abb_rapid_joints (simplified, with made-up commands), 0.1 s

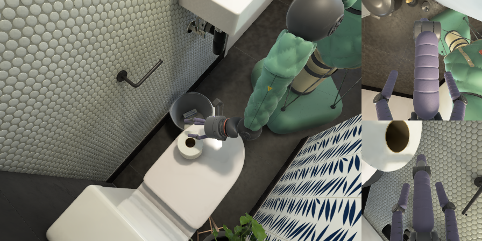R joints 57 45 37 60 -106 55 18, 252 -753 638, -37 -71 -60, 40 -71 58, 58. L joints -8 4 16 110 -24 56 23, 430 180 994, 0 0 -100, 0 -100 0, 102. Torso joints 161. Camera 493 -793 1460, -32 0 -95, 21 98 -7
T_ROB_R: MoveAbsJ [56.7,45.3,36.8,60.3,-105.6,54.9,18.5], v10, fine, tool0;
T_ROB_R: g_MoveTo 57.9;
T_ROB_L: MoveAbsJ [-8.2,4.1,15.6,110.2,-24.3,55.5,23.0], v10, fine, tool0;
T_ROB_L: g_MoveTo 102.0;
Set_torso [160.7];

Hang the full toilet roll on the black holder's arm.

T_ROB_R: MoveAbsJ [53.5,50.9,30.5,56.4,-102.1,55.1,2.0], v300, fine, tool0;
